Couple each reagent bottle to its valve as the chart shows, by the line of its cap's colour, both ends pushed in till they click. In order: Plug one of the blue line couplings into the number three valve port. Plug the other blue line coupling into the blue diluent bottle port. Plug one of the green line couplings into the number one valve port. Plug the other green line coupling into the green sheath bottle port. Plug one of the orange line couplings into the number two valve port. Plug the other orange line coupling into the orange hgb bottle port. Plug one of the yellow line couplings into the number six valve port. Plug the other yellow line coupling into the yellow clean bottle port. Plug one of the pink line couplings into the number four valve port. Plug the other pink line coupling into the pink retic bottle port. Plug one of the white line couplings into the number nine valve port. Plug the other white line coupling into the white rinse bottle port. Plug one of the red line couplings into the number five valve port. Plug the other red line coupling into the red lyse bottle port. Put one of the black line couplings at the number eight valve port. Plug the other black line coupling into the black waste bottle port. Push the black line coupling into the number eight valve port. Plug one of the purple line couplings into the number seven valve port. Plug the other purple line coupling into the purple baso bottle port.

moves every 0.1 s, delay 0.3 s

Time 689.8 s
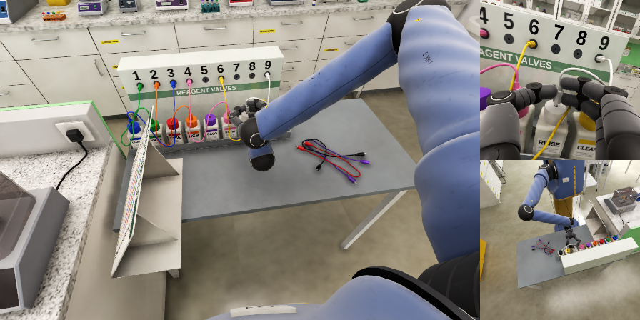C550 R509635428486498599598486514003t500485658i515509660m485512660e596549381

R499499499
R499500498
R499500497
R499501497
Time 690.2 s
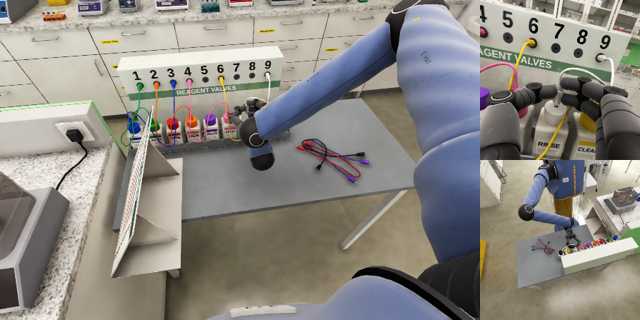C550 R509635429486498599598486514003t500485658i515509660m485512660e595549382

R499502497
R499503496
R499503497
R500504498
